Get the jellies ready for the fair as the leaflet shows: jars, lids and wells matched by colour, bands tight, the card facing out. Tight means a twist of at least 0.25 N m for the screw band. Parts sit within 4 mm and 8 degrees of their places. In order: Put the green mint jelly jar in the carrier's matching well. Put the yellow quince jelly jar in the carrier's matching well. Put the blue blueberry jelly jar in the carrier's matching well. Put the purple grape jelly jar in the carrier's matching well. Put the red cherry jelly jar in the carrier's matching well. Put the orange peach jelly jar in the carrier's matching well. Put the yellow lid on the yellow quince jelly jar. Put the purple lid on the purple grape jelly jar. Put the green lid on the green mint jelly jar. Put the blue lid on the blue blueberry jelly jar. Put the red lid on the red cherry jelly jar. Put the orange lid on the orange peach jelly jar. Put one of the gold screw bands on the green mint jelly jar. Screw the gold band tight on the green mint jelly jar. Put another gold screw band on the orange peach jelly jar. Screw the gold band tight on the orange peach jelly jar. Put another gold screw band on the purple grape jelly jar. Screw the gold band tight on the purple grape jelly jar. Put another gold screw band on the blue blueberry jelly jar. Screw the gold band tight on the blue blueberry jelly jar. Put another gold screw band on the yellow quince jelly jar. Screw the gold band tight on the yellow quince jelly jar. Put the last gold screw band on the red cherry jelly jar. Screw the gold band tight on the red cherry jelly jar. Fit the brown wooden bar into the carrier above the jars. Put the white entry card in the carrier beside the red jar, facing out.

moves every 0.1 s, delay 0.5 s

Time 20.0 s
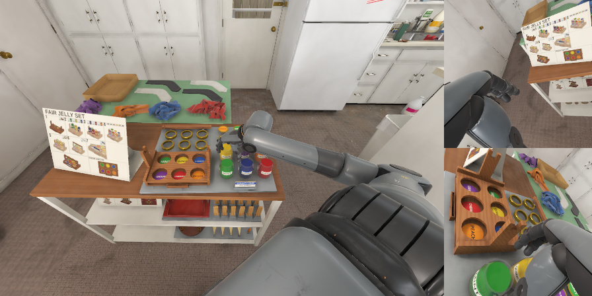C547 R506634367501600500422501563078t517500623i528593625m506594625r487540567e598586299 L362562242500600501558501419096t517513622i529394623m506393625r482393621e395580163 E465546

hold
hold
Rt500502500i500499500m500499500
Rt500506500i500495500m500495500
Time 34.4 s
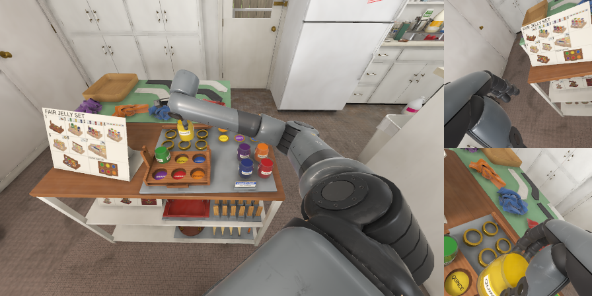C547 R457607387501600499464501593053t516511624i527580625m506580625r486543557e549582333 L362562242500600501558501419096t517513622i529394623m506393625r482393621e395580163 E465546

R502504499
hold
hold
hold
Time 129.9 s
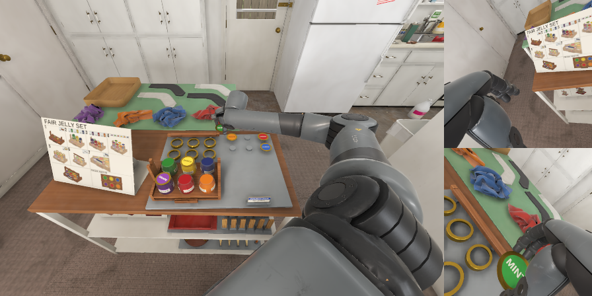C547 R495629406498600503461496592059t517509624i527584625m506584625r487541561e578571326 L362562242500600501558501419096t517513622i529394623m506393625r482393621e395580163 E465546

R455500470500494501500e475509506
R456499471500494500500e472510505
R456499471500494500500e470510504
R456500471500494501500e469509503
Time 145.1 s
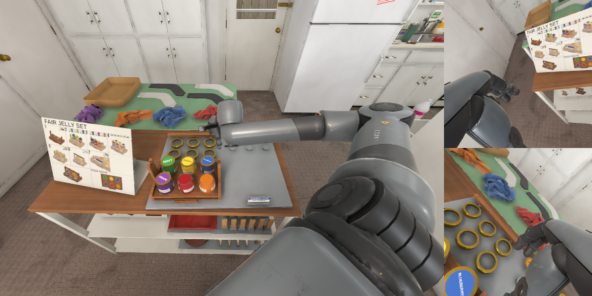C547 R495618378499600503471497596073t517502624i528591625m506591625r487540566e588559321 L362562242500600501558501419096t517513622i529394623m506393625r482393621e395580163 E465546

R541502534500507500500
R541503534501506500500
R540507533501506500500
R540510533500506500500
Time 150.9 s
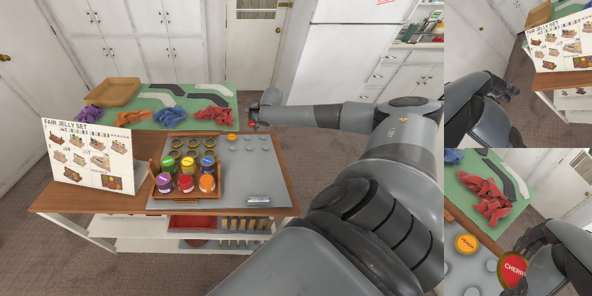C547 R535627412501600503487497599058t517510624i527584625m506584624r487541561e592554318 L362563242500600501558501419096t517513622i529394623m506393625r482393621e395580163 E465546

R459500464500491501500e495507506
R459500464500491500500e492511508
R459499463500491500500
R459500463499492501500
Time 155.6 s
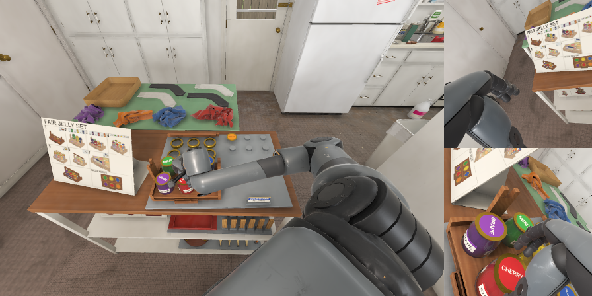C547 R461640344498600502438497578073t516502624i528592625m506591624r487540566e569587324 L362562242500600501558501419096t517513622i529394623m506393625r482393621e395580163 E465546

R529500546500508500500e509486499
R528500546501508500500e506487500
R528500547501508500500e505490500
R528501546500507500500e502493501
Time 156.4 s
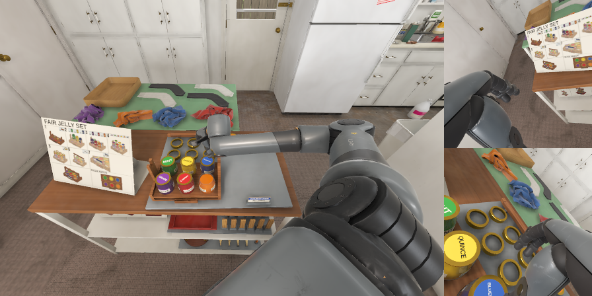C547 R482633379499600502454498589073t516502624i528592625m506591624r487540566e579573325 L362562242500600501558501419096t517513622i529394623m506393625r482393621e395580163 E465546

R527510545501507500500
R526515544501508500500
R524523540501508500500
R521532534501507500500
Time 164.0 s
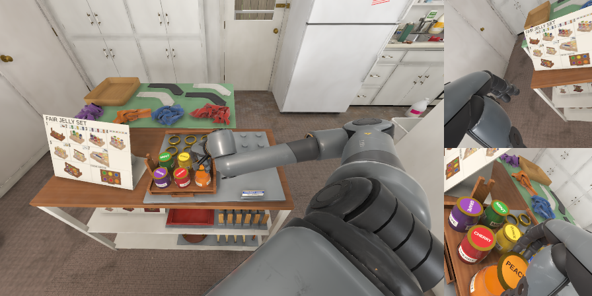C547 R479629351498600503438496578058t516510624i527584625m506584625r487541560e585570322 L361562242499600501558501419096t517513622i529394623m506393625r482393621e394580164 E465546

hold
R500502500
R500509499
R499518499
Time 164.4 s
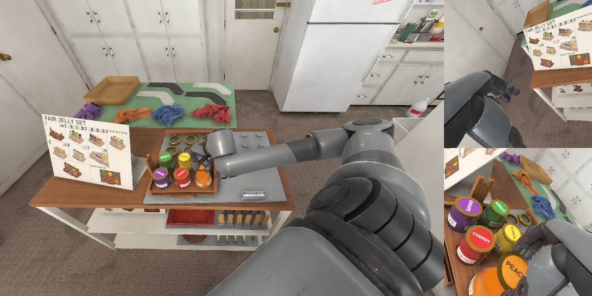C547 R479629351498600503438496578058t516510624i527584625m506584625r487541560e585570322 L361562242500600501558501419096t517513622i529394623m506393625r482393621e394580164 E465546

R499526501
R499529501
R500523500
R500514499
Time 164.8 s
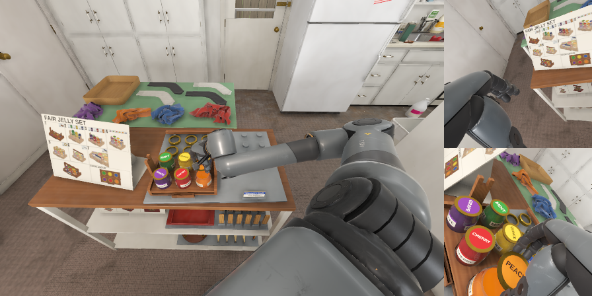C547 R479630351498600503438497578058t516510624i527584625m506584625r487541560e586570321 L362562242500600501558501419096t517513622i529394623m506393625r482393621e395580162 E465546

R500506499
hold
R500501501
hold
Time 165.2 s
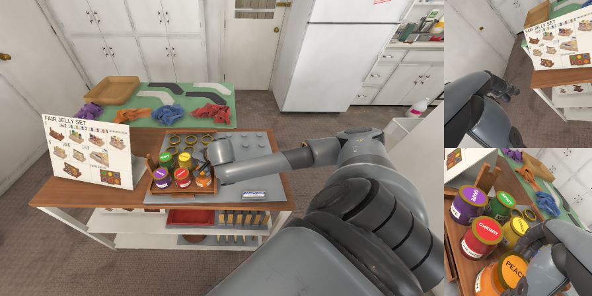C547 R478640351498600503438497578058t516510624i527584625m506584625r487541560e584577320 L362562242500600501558501419096t517513622i529394623m506393625r482393621e395580163 E465546

Rt501503500i500499500
Rt500501500m500499500
Rt500499500i500501500m500501500
Rt500499500i500502500m500502500
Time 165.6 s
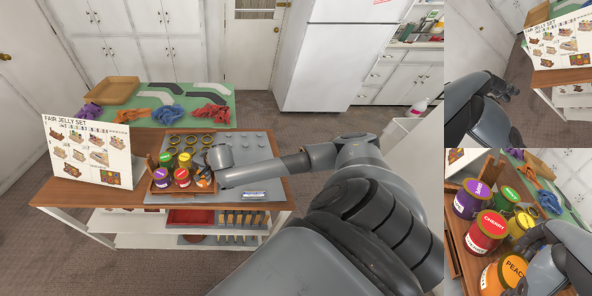C547 R478644351498600503438496578058t516510624i527583625m506584625r487541560e583579320 L362562242500600501558501419096t517513622i529394623m506393625r482393621e395580163 E465546

R500500500t500498500i500503500m500503500
Rt500498500i500503500m500503500
Rt500494500i501506500m500506500r500500501
Rr500499504
Rr500499505
Rr500499504
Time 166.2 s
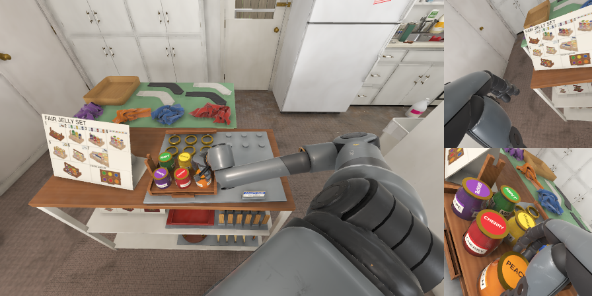C547 R478644351498600503438497578060t516508624i527584625m506585625r487541560e583579319 L362562242500600501558501419096t517513622i529394623m506393625r482393621e395580163 E465546

Rt501499500r500500503
hold
R500497500
R500489500
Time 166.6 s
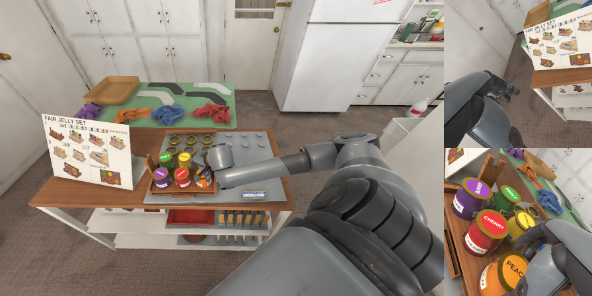C547 R478644351498600503438497578071t516503624i528590625m506590625r487541561e583579319 L362562242500600501558501419096t517513622i529394623m506393625r482393621e395580163 E465546

R499481502
R494477514500499500500
R487479527500498500500
R482488539499497499500e480495516
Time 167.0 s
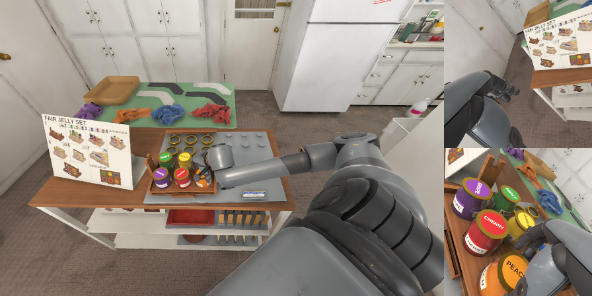C547 R478644351498600503438497578073t517502624i528591625m506591625r487540566e583579319 L362562242500600501558501419096t517513622i529394623m506393625r482393621e395580163 E465546

R479496546499497499500e474499517
R478500547500497500500
R479501547500497500500
R479503546500497500500
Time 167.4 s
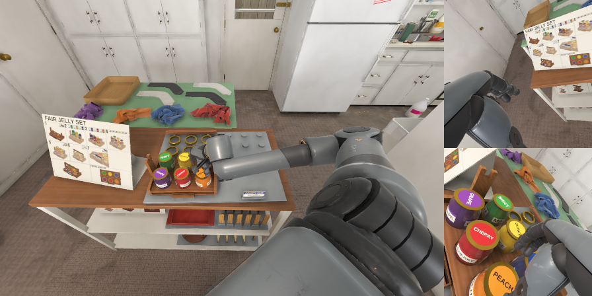C547 R476636355498600503437496578073t517502624i528591625m506591625r487540566e583576321 L362562242500600501558501419096t517513622i529394623m506393625r482393621e395580163 E465546

R479506546500497500500
R480514545500497500500
R481522542500497499500
R484532533500497499500
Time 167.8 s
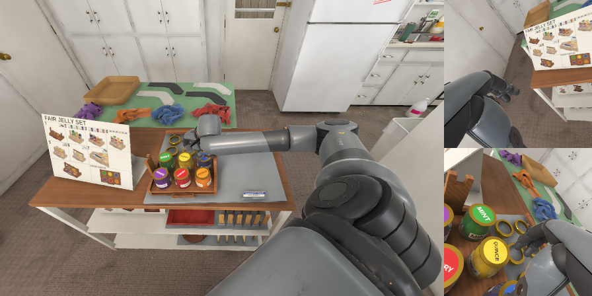C547 R467634374499600501434498575073t517502624i528591625m506591625r487540566e573575328 L362562242500600501558501419096t517513622i529394623m506393625r482393621e395580163 E465546

R489538523
R495535513501498500500
R499527505
R501515501
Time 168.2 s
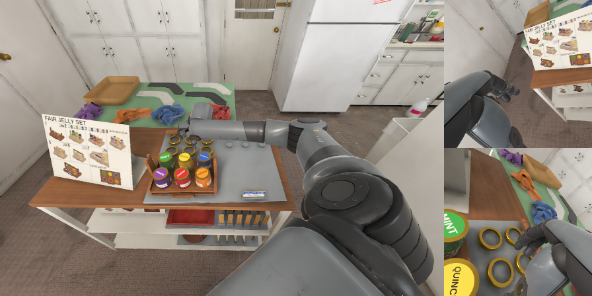C547 R458638394499600500430500572073t517502624i528591625m506591625r487540566e556578333 L362562242500600501558501419096t517513622i529394623m506393625r482393621e395580163 E465546

R501505500
hold
hold
R500506500t500497500i500504500m500504500
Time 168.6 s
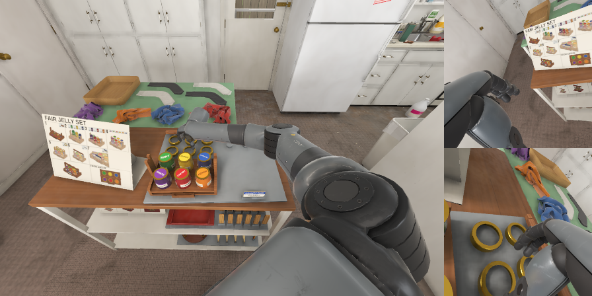C547 R454652403500600499428501569073t517502624i528591625m506591625r487540566e541583333 L362563242500600501558501419096t517513622i529394623m506393625r482393621e395580163 E465546

R500512500
R500519499
R500522500
R500520500
R500514500
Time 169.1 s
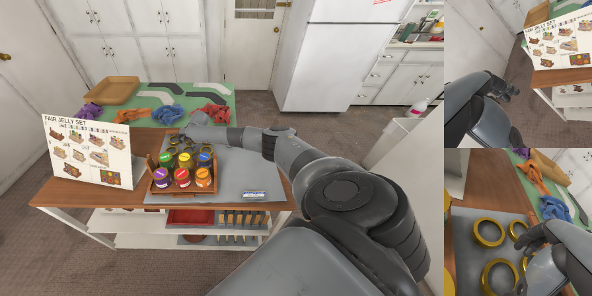C547 R454654403500600500428500569073t517502624i528591625m506591625r487540566e539584332 L362562242500600501558501419096t517513622i529394623m506393625r482393621e395580163 E465546

R501507499
R500502499
hold
hold
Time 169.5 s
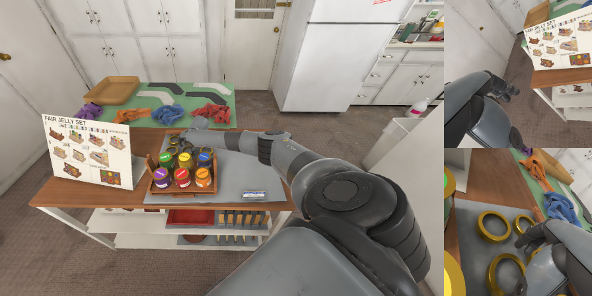C547 R454662403500600500428500569080t517499624i528595625m506595625r487540566e536587330 L362562242500600501558501419096t517513622i529394623m506393625r482393621e395580163 E465546

Rt500501500i500497500m500497500
Rt500507500i499492500m500492500
Rt500503500i500499500m500499500
Rt500508500i500497500m500496500r500500499
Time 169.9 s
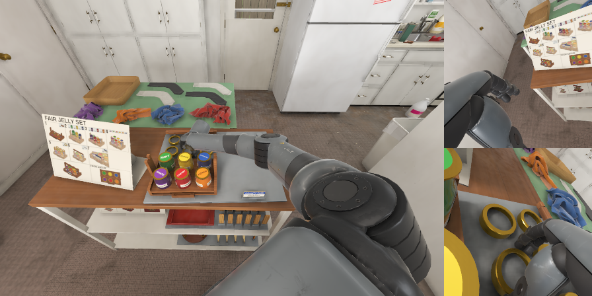C547 R454666403500600500428500569080t517499624i528595625m506595625r487540566e534589329 L362562242500600501558501419096t517513622i529394623m506393625r482393621e395580163 E465546

Rt500500499i500498500r500500501
Rt500503500i500496500m500495500
Rt500504500i500495500m500495500r500500501
Rt500509500r500500499
Rt501521499i499491500m500491499r500500497
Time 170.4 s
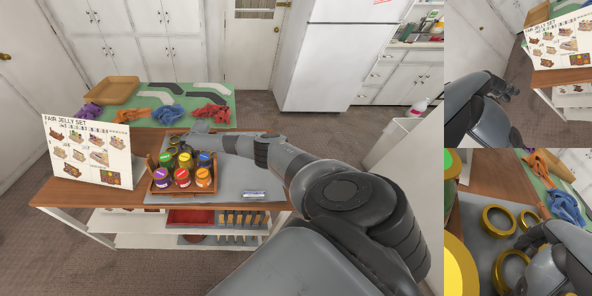C547 R454666403500600500428500569072t517503624i528591625m506591625r487540566e534589329 L362562242500600501558501419096t517513622i529394623m506393625r482393621e395580163 E465546

Rt502532496i499486500m500486498
Rt502530496i499486499r500500497
Ri499485499m500485497r500500497
R500497500t502526497i499486499r500500497e501495504
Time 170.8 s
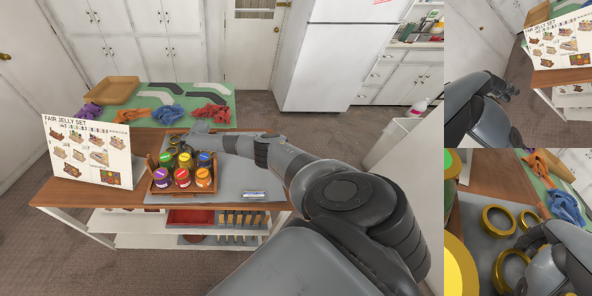C547 R454666403500600500428500569065t517505624i527587625m506587625r487540567e534589329 L362562242500600501558501419096t517513622i529394623m506393625r482393621e395580163 E465546

R500488500t502524497i499488499m500487498r500500497e507492505
R500477499500499500500t502522498i499489500m500488499r500500497
R498463496500495500500t502520498i499490500m500489499
R494452492500490500500t502519499i499491500m500490499r500501497
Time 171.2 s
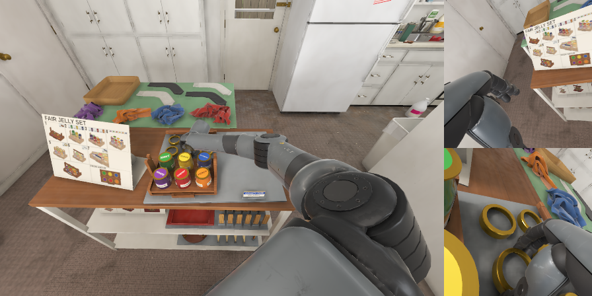C547 R454666403500600500428500569062t516508624i527586625m506587625r487540564e534589329 L362562242500600501558501419096t517513622i529394623m506393625r482393621e395580163 E465546

R490449486499487500500
R485451479499485500500
R479458470499484500500t502520498i499490499m500489498r500501499
R475466464499484500500t502522497i499489499e501485505
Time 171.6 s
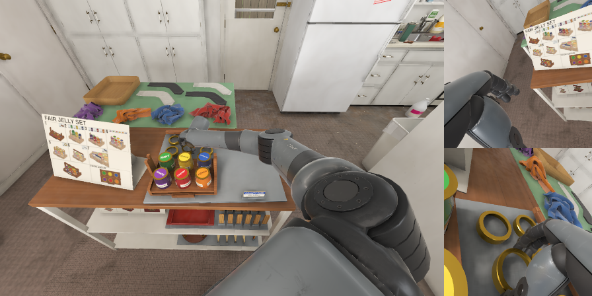C547 R454659403500600500427500568063t516508624i527586625m506587625r487540560e537586331 L362562242500600501558501419096t517513622i529394623m506393625r482393621e395580163 E465546

R473477460499485500500t502522498r500501499e496489504
R472485458499485500500t502521498i499490500
R476492465499488500500t502519499i499491500m500491499
R483496476499492500500t502517499i499492500
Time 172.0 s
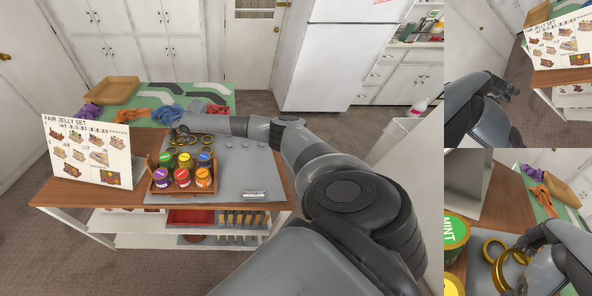C547 R448638395500600501415500552063t516508624i527586625m506587625r487541557e544577335 L362562242500600501558501419096t517513622i529394623m506393625r482393621e395580163 E465546

R492499488500496500500t502516499i499492500m500492499
R498500496
Ri499493500
hold
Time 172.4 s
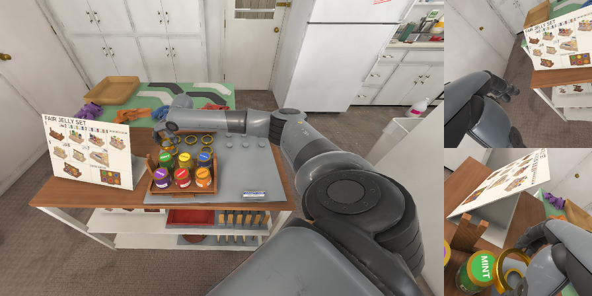C547 R437629378500600500405500532063t516507624i527586625m506586624r486543556e543573336 L362562242500600501558501419096t517513622i529394623m506393625r482393621e395580163 E465546

hold
R501505500499500502500
R502511499499500503500
R503518499500500505500
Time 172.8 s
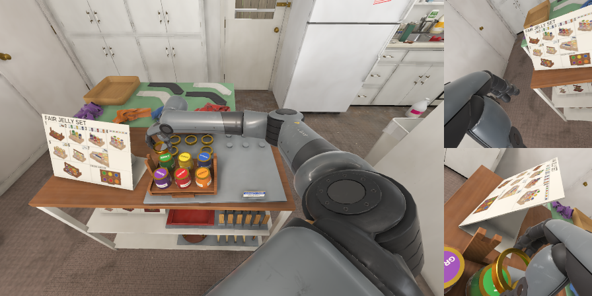C547 R434628373500600500404500527063t517507624i527586625m506587625r486543556e541573336 L362562242500600501558501419096t517513622i529394623m506393625r482393621e395580163 E465546

R503522499500500506500
R503520498500500506500
R502514499500500504500
R501510499500500502500
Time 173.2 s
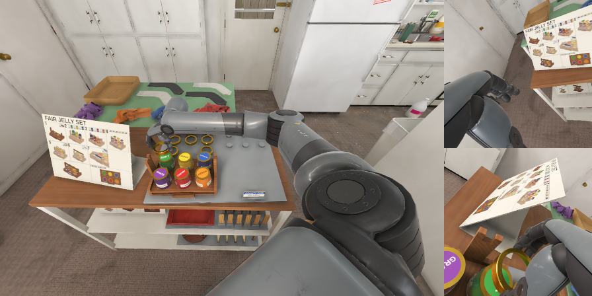C547 R434630373499600499404499527063t517507624i527586625m506587625r486543556e542574336 L362563242500600501558501419096t517513622i529394623m506393625r482393621e395580163 E465546

R500507499
R499504500
R498502500
R498502500500500499500
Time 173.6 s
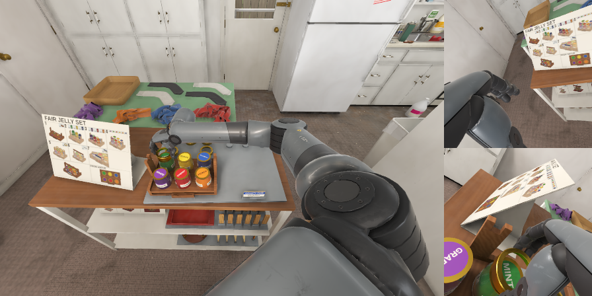C547 R435638373491600499404491527063t517507624i527586625m506587625r486543556e544579334 L362562242500600501558501419096t517513622i529394623m506393625r482393621e395580163 E465546

R499503500500500498500
R499503500501500496500
R499503500501500494500
R499503500500500494500
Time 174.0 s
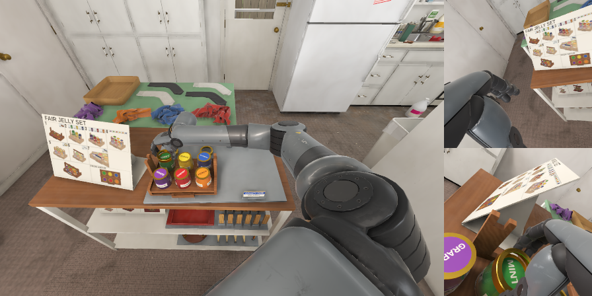C547 R435641373490599499404490527063t517507624i527586625m506587625r486543556e545581333 L362562242500600501558501419096t517513622i529394623m506393625r482393621e395580163 E465546

R499503499500500495500
R500501500t500516499i500492500
hold
hold
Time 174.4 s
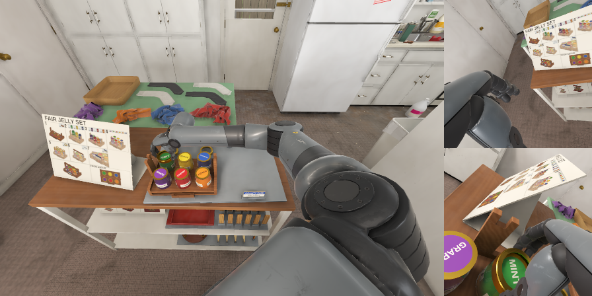C547 R434642373494600500404494527063t517507624i527586625m506587625r486543556e543581334 L362562242500600501558501419096t517513622i529394623m506393625r482393621e395580163 E465546

hold
hold
R501501501
hold
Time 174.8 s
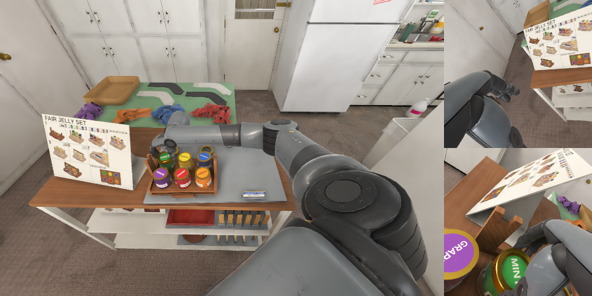C547 R434643373500600500404500527063t517507624i527586625m506587625r486543556e540580334 L362562242500600501558501419096t517513622i529394623m506393625r482393621e395580163 E465546

hold
Rt500519499i500491500m500491499
R501503500500504500500t500520499i500490500m500490499
R501504500500508500500t500521498
R501504501500513499500m500489499
R501505501499520499500
R501505501499532499500
R501505501500543499500
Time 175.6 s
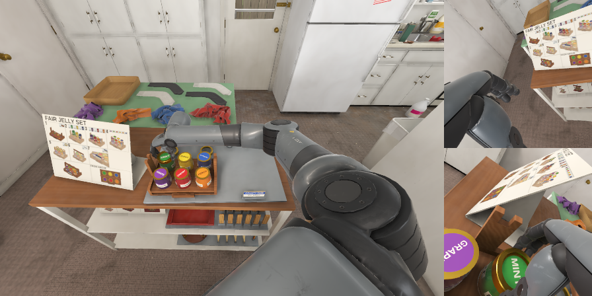C547 R434643373500600500404500528063t517507624i527586625m506587625r486543556e540580334 L362562242500600501558501419096t517513622i529394623m506393625r482393621e395580163 E465546

R501506501500549500500
R501505501500551500500
R501505501500551499500
R500506501500551498500
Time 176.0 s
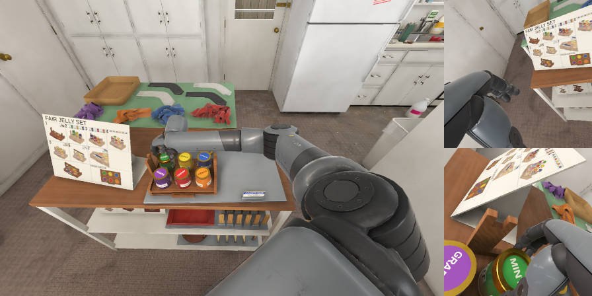C547 R434643373500600499414500551063t516508624i527586625m506587625r486543556e540583333 L362562242500600501558501419096t517513622i529394623m506393625r482393621e395580163 E465546

R501505501500551498500t502520499
R501505500500550499500
R501505499500537499500
R501504499500517499500
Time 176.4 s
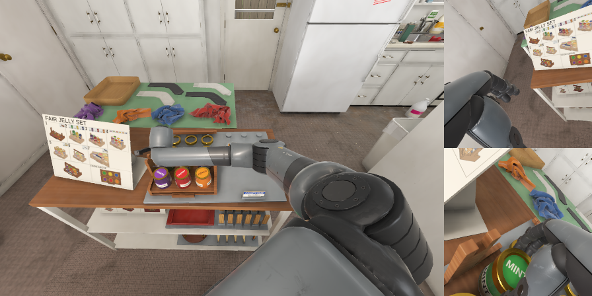C547 R434644373499600499469500595063t516508624i527586625m506587625r486543556e533592328 L362562242500600501558501419096t517513622i529394623m506393625r482393621e395580163 E465546

Rt502521498
hold
R500500501500500500500
R500500500t501510500i500495500m500495500
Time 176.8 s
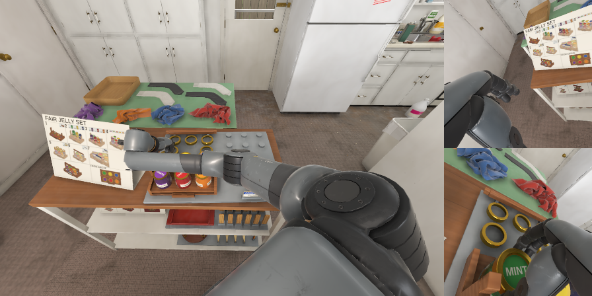C547 R434644374499600500540500592063t516507624i527586625m506587625r486543556e512594320 L362563242500600501558501419096t517513622i529394623m506393625r482393621e395580163 E465546

R500501499500499500500t499500500i500501500m500499500
R501499499499496500500t500499500m500501500
R501497499499493500500t500498500i500501500m500502500
R500497499500482500500t500498500i500502500m500502500
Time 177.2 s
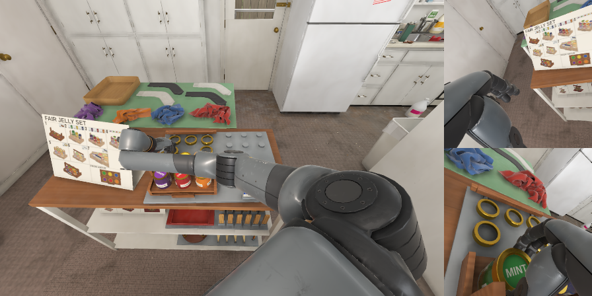C547 R434644374499600500548500588063t516508624i527586625m506586625r486543556e507593317 L362562242500600501558501419096t517513622i529394623m506393625r482393621e395580163 E465546

R500498500500467500500m500502500
R501499500500458500500t500499500i500502500
R501500499500455500500t500499500i500501500r500500501e545498516
R500500499499455501500r500499502
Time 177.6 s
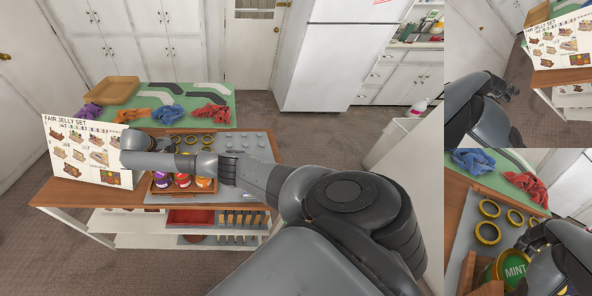C547 R434643373499600500544501590066t517505624i527588625m506588625r486543556e508593318 L362563242500600501558501419096t517513622i529394623m506393625r482393621e395580163 E465546

R500500500499455501500r500499505
R500500500499454501500r500498506
R501500500499454501500r500498506
R501500500499455501500r500499505e515478513
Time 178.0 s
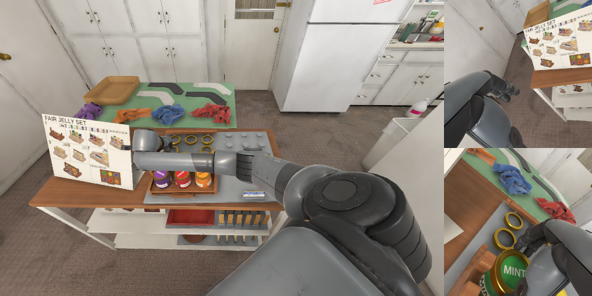C547 R434643373500600500495500600070t516504624i527590625m506590625r486543556e521596322 L362562242500600501558501419096t517513622i529394623m506393625r482393621e395580163 E465546

R500499501499456501500
R499498501500467501500r500500502
R499498501500484501500
hold
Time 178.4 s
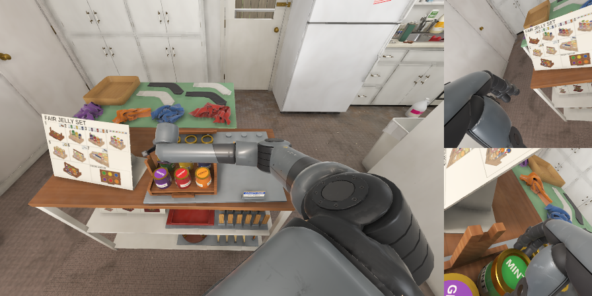C547 R434643373501600500433501574070t516503624i527590625m506590625r487541562e537592328 L362562242500600501558501419096t517513622i529394623m506393625r482393621e395580163 E465546

hold
hold
hold
Rt500503500i500498500m500497500
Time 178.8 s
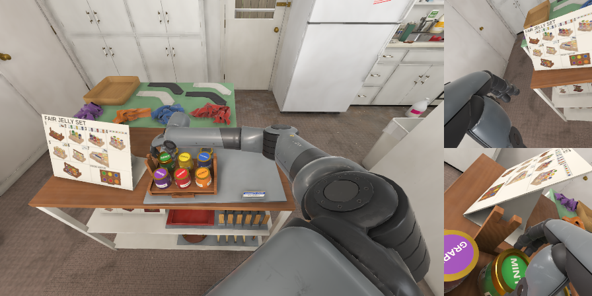C547 R434643372500600500404500528071t516503624i527590625m506590625r487540566e540583332 L362562242500600501558501419096t517513622i529394623m506393625r482393621e395580163 E465546

Rt500505500i500496500m500495500
R500499499500501500500i500496500m500495500
R500499500500504500500t501500500i500501500m500500499
R500501500500508500500t501512500i500495500m500495499r500500499
R500503500500514500500t502524498i499489500m500489498r500500497
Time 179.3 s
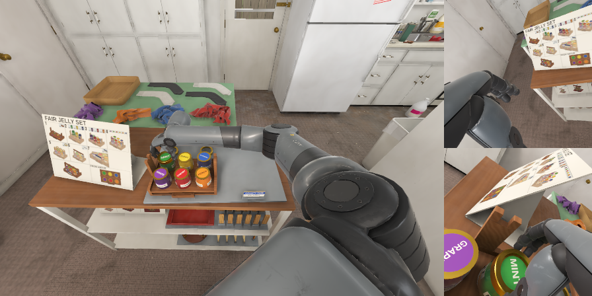C547 R434643373500600500404500527071t516503624i527590625m506590625r487540566e540583333 L362562242500600501558501419096t517513622i529394623m506393625r482393621e395580163 E465546

R500505499500520500500t503533495i499484499m500485498
R500507499500533500500t503531496r500500497
R499506499500545500500t503530496i499484499m500485498r500500497
R499506500500551499500t503526497i499486499m500487498r500500497
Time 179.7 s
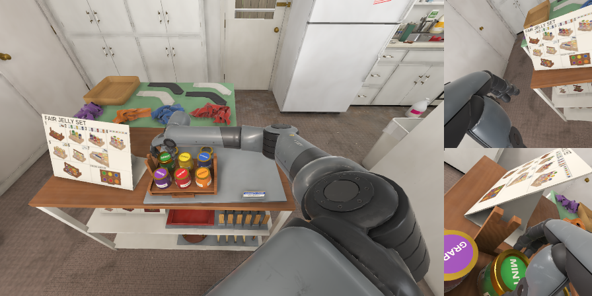C547 R434643373500600500405500530066t516505623i527588625m506587625r487540566e540583333 L362563242500600501558501419096t517513622i529394623m506393625r482393621e395580163 E465546

R499506500500552499500t503523498i499488500m500489499r500500497
R500506500500553499500t504521498i499490500m500490499r500500497
R500506500501553499500t504519499i499491500m500491499
R500505500501553499500t503517499i499491500m500492499r500501498
